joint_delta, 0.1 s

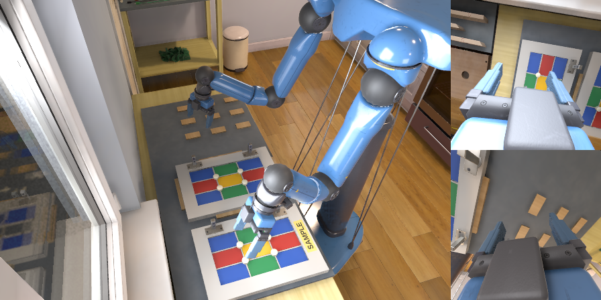R joints 8 13 109 0 -113 -45, 523 -276 147, 16 -2 -99, 60 -79 12, 94. L joints 23 18 122 0 -113 -22, 528 399 261, 42 17 -89, 4 -98 -17, 94. Torso joints 731. Base. Camera 701 871 1152, -17 -67 -72, -96 26 -1

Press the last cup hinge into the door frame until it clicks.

R498501493497503501500 B500500500
